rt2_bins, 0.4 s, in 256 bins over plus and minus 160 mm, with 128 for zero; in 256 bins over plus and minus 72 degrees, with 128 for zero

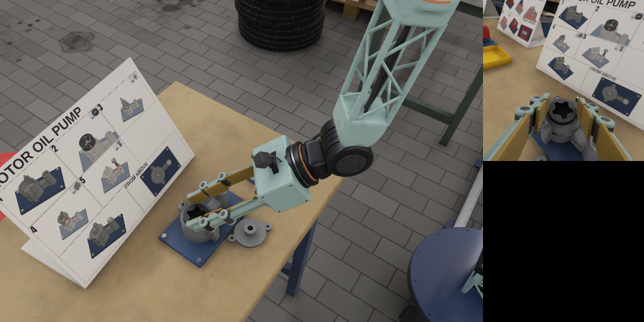R 633 -695 91, 54 -64 -55, -77 -64 0, 56. Camera 978 -331 862, -51 -37 -77, -60 80 0

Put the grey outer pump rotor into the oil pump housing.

0 128 128 127 128 128 128 157
